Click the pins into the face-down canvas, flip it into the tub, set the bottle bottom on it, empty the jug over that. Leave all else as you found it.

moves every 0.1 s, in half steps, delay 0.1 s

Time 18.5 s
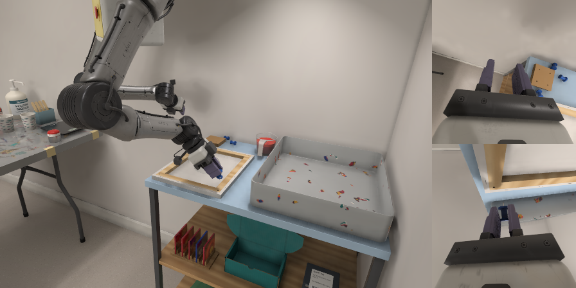C522 R506614454562579494515496599017e436543396 L459596578521562576596500473036e368561550

R499508496
hold
hold
hold
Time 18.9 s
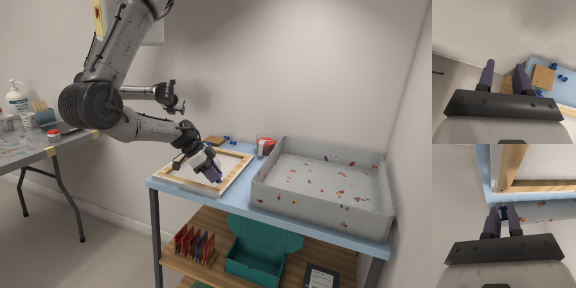C522 R506616453562578492513500599017e436543396 L459596578521562576596500473036e368561550

R500504500
R498508500
R496514501
R496518501
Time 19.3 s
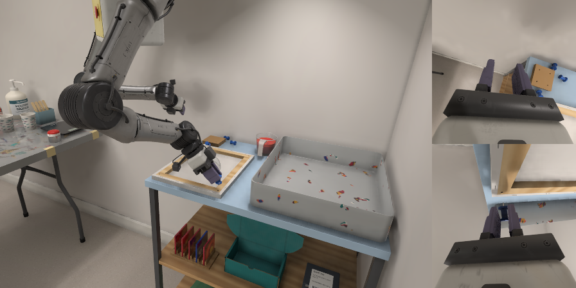C522 R506618453562578492513500599017e436543397 L459596578521562576596500473036e368561550

R498518500
R500514500
R500512498
R500512498
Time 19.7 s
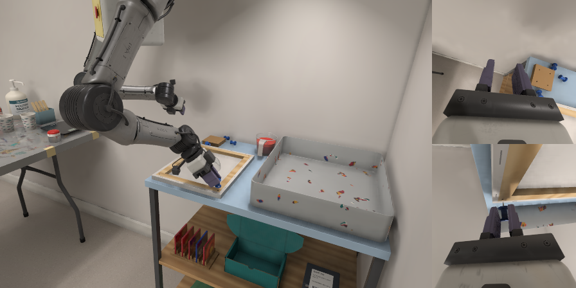C522 R506621453562578492513500599017e436545398 L459596578521562576596500473036e368561550

R498512500
R497512503
R496510501
hold
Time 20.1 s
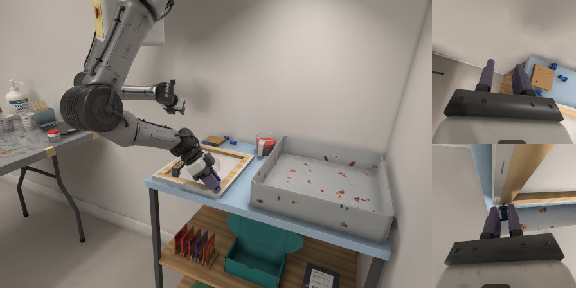C522 R506623453562578492513500599017e435546400 L459596578521562576596500473036e368561550

hold
hold
R496508501
R496514501
R494518501
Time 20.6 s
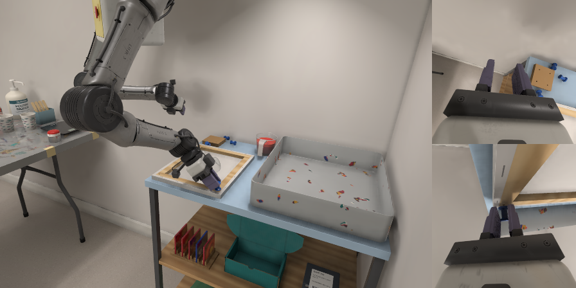C522 R505624453563577492513500599017e435546400 L459596578521562576596500473036e368561550

R494522501
R492526502
R492524502
hold
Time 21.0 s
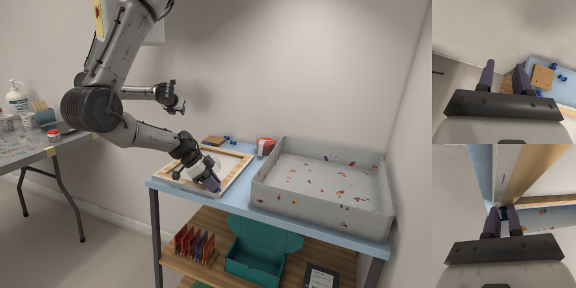C522 R506625453564577492513500599017e434546401 L460596578521562576596500473036e368561550

hold
hold
R492514500e515502494
R494510499
